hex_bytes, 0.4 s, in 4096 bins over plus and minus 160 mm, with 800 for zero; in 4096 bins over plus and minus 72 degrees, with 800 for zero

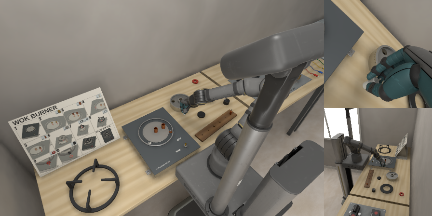R 121 844 815, 1 100 0, -44 1 90, 3, tips 13 32 104, 21 47 105, 5 49 104. Base. Camera 938, 0 71 71, 100 1 0

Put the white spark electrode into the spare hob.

CEF76D78F7FF8046A8FFF800800800800800800800800800800800800
